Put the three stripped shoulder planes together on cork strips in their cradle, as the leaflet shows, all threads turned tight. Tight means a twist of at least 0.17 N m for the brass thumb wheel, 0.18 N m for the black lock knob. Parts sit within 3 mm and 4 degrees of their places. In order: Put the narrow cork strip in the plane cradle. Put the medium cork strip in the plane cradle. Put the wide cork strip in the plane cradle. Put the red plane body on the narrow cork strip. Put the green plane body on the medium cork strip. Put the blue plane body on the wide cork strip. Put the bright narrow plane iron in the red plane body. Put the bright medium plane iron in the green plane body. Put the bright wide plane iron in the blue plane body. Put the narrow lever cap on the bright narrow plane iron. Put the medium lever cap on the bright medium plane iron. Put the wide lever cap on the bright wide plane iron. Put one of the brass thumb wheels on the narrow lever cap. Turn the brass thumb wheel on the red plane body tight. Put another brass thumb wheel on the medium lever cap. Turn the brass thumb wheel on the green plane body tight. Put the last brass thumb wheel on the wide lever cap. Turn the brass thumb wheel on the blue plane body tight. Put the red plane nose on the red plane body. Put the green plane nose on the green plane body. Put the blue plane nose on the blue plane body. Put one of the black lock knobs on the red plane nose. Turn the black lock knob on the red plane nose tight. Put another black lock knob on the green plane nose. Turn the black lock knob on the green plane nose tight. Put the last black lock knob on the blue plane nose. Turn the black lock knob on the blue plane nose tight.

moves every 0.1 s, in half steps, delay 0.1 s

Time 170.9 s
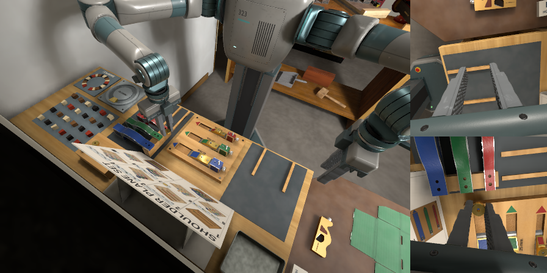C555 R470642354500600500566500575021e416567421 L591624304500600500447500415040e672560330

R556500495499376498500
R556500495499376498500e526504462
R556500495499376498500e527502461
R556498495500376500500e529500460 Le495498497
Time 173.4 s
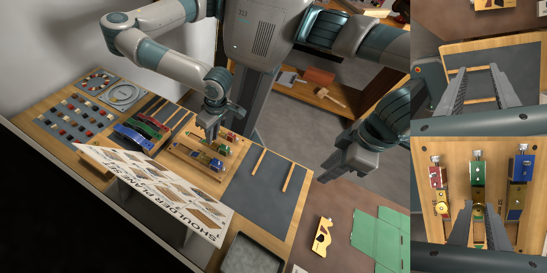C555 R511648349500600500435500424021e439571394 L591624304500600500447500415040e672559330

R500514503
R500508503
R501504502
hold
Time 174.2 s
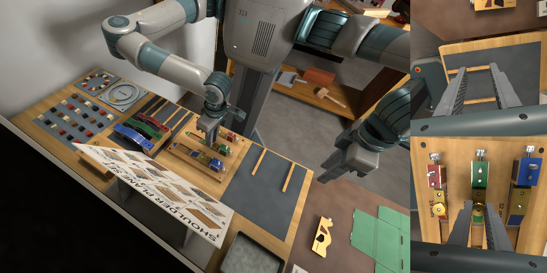C555 R511652349500600500438500421021e440574394 L591624304500600500447500415040e672559330

R500500503
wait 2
R500500503500546500500
R500500503500592500500
R500500503500628500500
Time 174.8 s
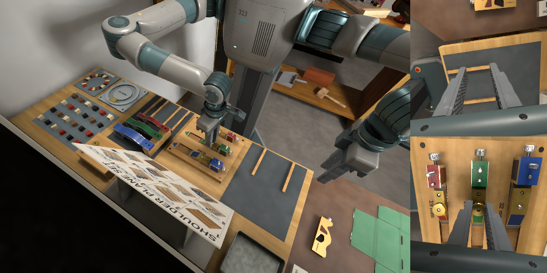C555 R511652349500600500434500425021e440574394 L591624304500600500447500415040e672559330

R500500503500638500500
R500500503500642500500
R500500503500642500500
R500500503500642500500
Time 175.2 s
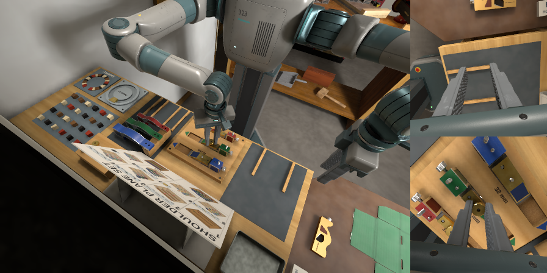C555 R511652349500600500400500493021e440575394 L590624304500600500447500415040e672559330

R500500503499642498500
R500500503499642498500
R501500504499642498500
R501500504502640499500
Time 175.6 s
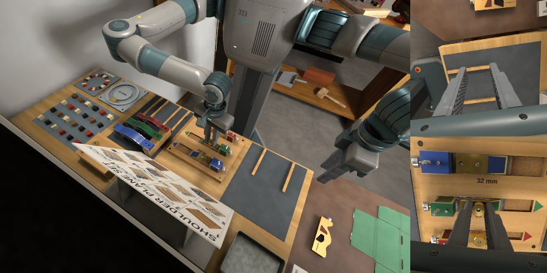C555 R511652349500600500428500569021e439577394 L591624304500600500447500415040e672559330

R503500503502640499500e498508501
R503500503499642498500
R503500503499642498500
R503500503500642500500
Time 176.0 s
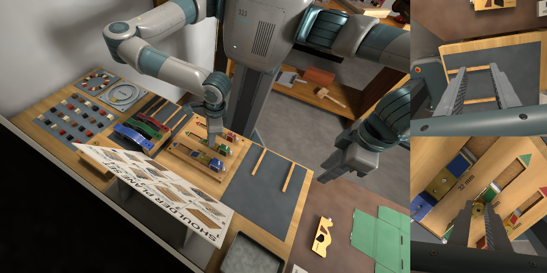C555 R510652349500600500503500600021e439578394 L590624304500600500447500415040e672559330

R503500503500642500500
R503500500500642500500
R503500500499642498500
R503500500499640498500
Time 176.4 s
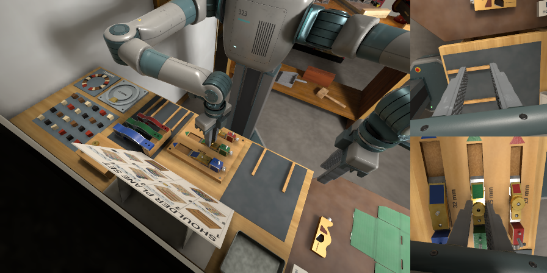C555 R511652349500600500576500564021e439580395 L591624304500600500447500415040e672559330

R503500500497640500500e500508500
R503500500498642501500
R503500500500642500500
R502500499500642500500
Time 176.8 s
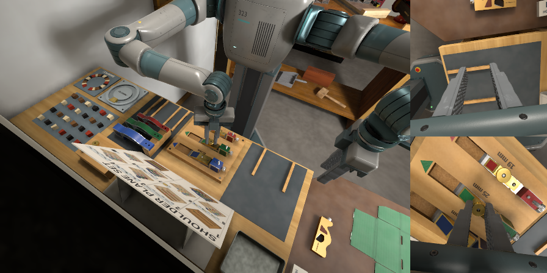C555 R511652349500600500599500487021e439581395 L591624304500600500447500415040e672560330

R502500499500642500500
R502500499498642501500
R500500500498642501500
R500500500498642501500
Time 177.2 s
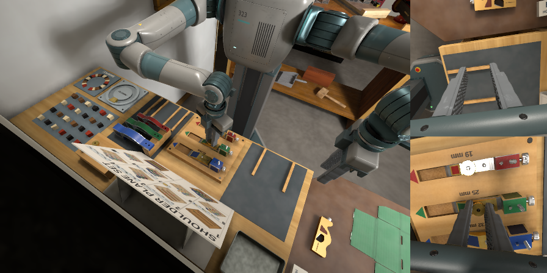C555 R511652349500600501556500417021e439584395 L591624304500600500447500415040e672560330

R500500500500634500500
R500500500500594500500
R498500501500550500500
hold
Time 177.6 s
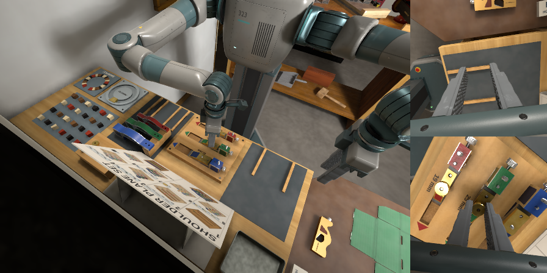C555 R511652349500600500483500401021e440586395 L591624304500600500447500415040e672560330

R500500503
hold
R500500503500500500510
hold
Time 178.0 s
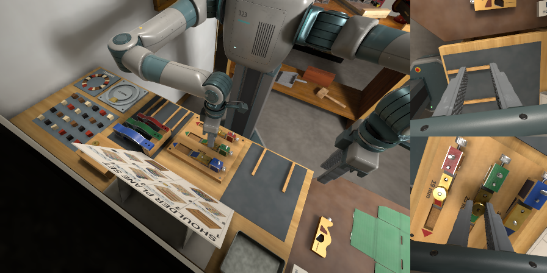C555 R511652349500600500476500403021e440586395 L591624304500600500447500415040e672560330

hold
hold
R500498503500492500500
R500498503500454500500
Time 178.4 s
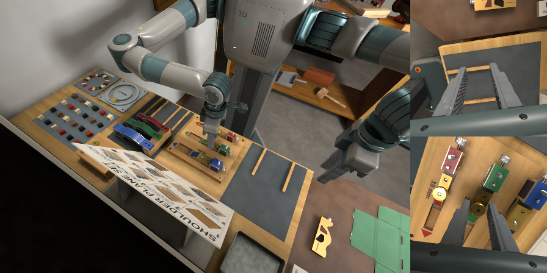C555 R511652349500600500476500403031e440587395 L591624304500600500447500415040e672560330

R500498503500408500500
R500498503499374498500e497480500
R500498503499362498500
R497496503497360500500
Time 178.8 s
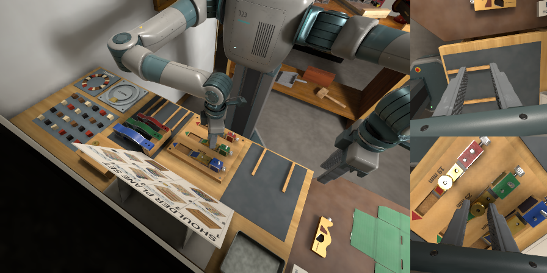C555 R511652349500600501519501402031e440585395 L591624304500600500447500415040e672560330

R500498503498358501500
R498498504500358500500
R500498503500358500500
R498498501500358500500
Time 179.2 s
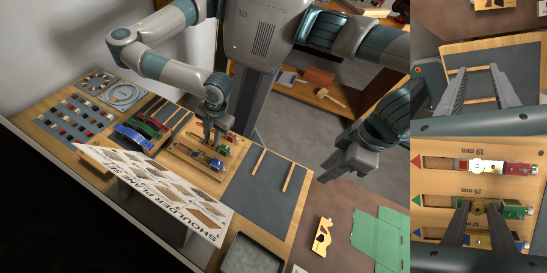C555 R511652349500600500586500448031e440582394 L591624304500600500447500415040e672560330

R498498501499358498500
R500498503499358498500
R500498503500358500500
R500498503500358500500
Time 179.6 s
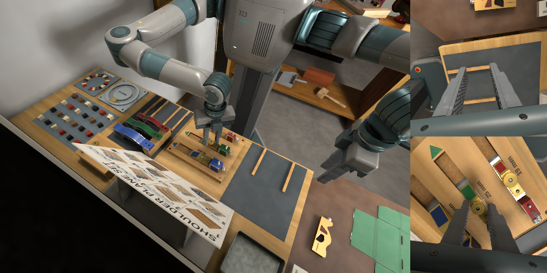C555 R511652349500600500595500530031e439581394 L591624304500600500447500415040e672560330

R500498503500358500500e503488497
R500498503500358500500
R498498504499358498500
R500500503499358498500
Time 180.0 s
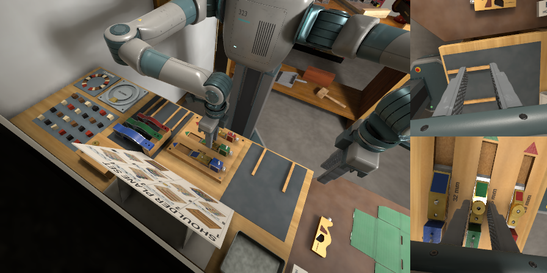C555 R511652349500600500541500591031e440579394 L591624304500600500447500415040e672559330

R498498504500358500500
R500498503500358500500
R500498503500358500500
R500498503500358500500
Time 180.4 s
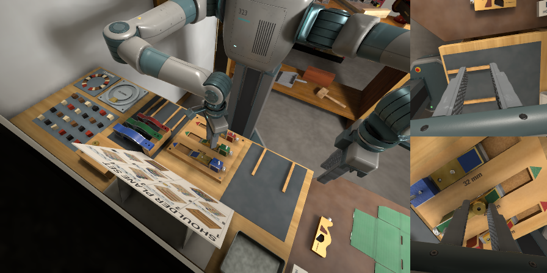C555 R511652349500600500459500591031e439578394 L591624304500600500447500415040e672559330

R500498503500358500500
R500496503500358500500
R500498503500358500500
R498498501500358500500
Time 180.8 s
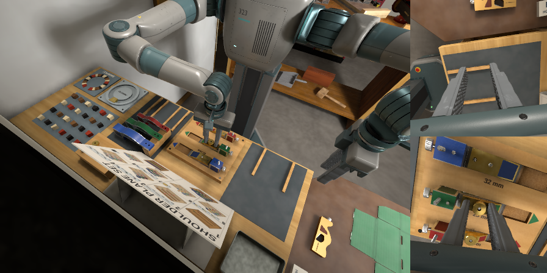C555 R511652349500600500404500529031e439577394 L591624304500600500447500415040e672559330

R500498503499366498500
R500498503499406498500
R498498504
R498498504498484501500e505494496
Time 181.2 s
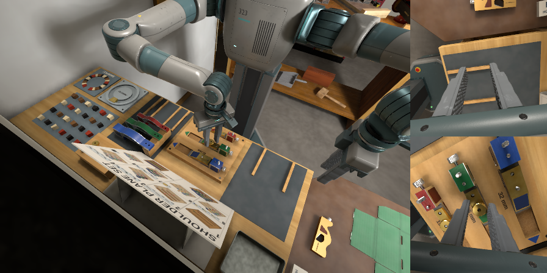C555 R511652349501600500411501454031e439576394 L591624304500600500447500415040e672559330

hold
R500498503
hold
hold
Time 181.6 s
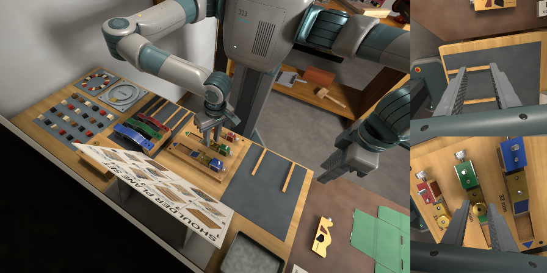C555 R511652349500600500415500448031e439575394 L591624304500600500447500415040e672559330

hold
R498498501500500500469
hold
hold
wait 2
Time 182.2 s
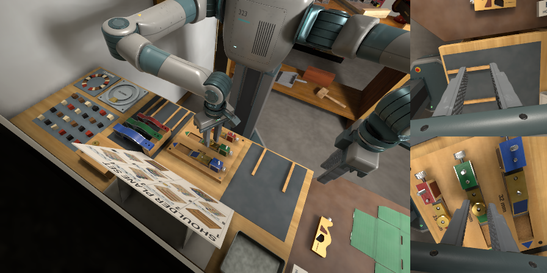C555 R511652349500600500415500448031e439575394 L591624304500600500447500415040e672559330

hold
hold
hold
R500498503500526500500
R500498503500570500500
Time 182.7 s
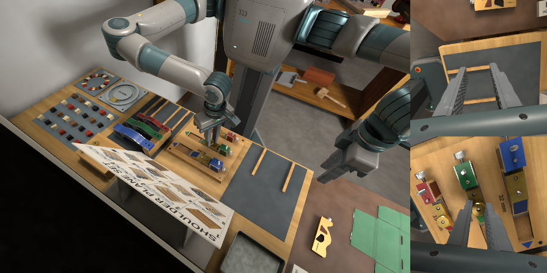C555 R511652349500600500415500448021e439575394 L591624304500600500447500415040e672559330

R500498503500612500500
R500498503500634500500
R501500504500640500500
R501500504500642500500
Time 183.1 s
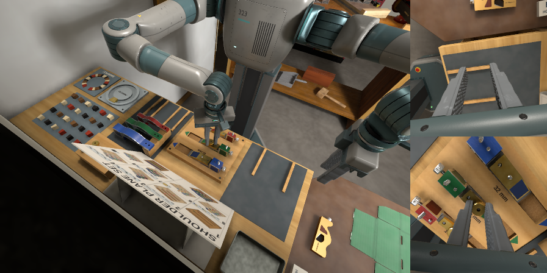C555 R511652349500600500400500499021e439576394 L590624304500600500447500415040e672559330

R501500504500642500500e500504500
R501500504502642499500
R503500503502642499500
R503498503500642500500
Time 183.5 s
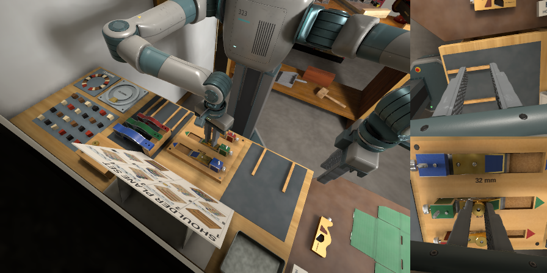C555 R511652349500600500433500574021e439577394 L590624304500600500447500415040e672559330

R503498503500642500500
R503500503500642500500
R503500503499642498500
R503500500499642498500
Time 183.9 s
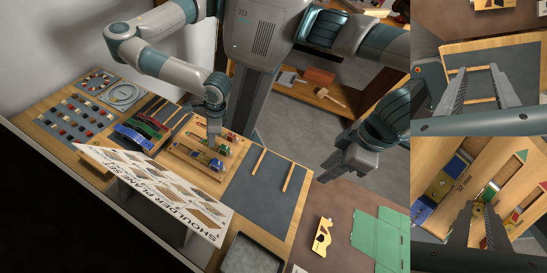C555 R511652349500600500511500599021e439578394 L590624304500600500447500415040e672559330

R503498500499642498500e498506501
R503498500499642498500
R503498500499642498500
R503498500500642500500
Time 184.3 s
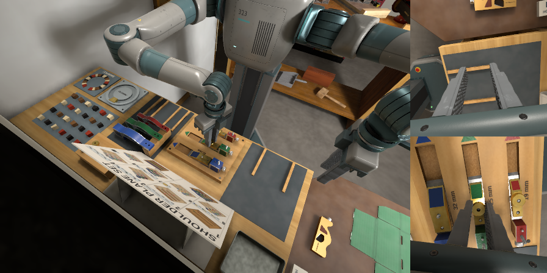C555 R511652349500600500582500558021e439580394 L591624304500600500447500415040e672559330

R503500500500642500500
R502500499498642501500
R500500500498642501500
R500498500498642501500
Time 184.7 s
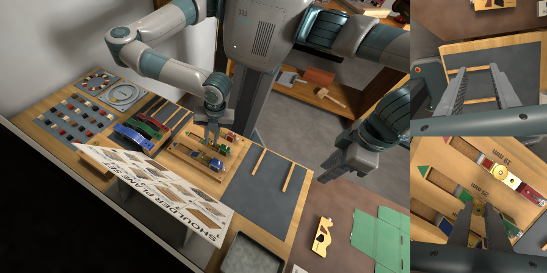C555 R511652349500600501597500477021e439582395 L591624304500600500447500415040e672559330

R500498500500642500500
R500500500500642500500
R501500502498642501500
R500500503498642501500e504512499
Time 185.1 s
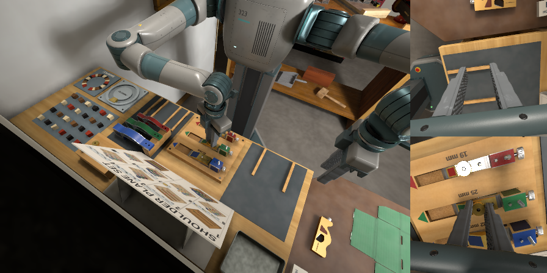C555 R511652349500600501548500412021e439584395 L591624304500600500447500415040e672559330

R500498503498616501500
R500498503500572500500
hold
hold
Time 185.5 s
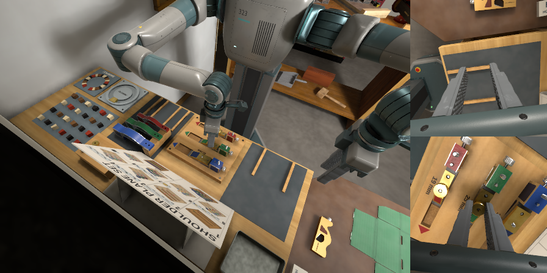C555 R511652349500600500480500402021e439586395 L591624304500600500447500415040e672559330

hold
hold
R500498503500500500510
hold
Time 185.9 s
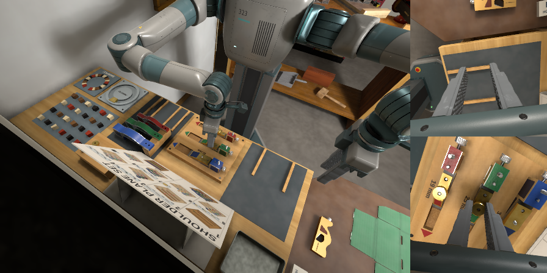C555 R511652349500600500476500403021e439586395 L591624304500600500447500415040e672559330

hold
hold
R500500503500474500500
R500500503500430500500
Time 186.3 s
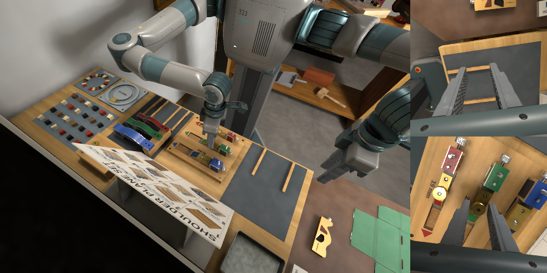C555 R511652349500600500476500403031e440586395 L591624304500600500447500415040e672559330

R500498503500388500500
R500498503500366500500
R498498501500360500500
R498498501499358498500
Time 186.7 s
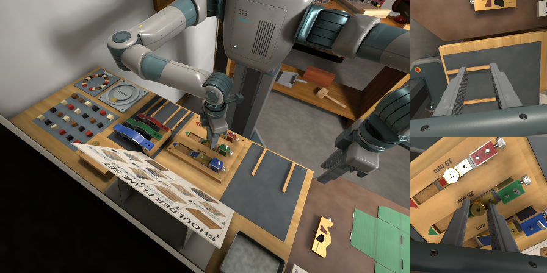C555 R511652349500600500539500408031e440585395 L591624304500600500447500415040e672559330

R498498501499358498500
R498498504499358498500
R498498504500358500500e500480497
R500498503500358500500
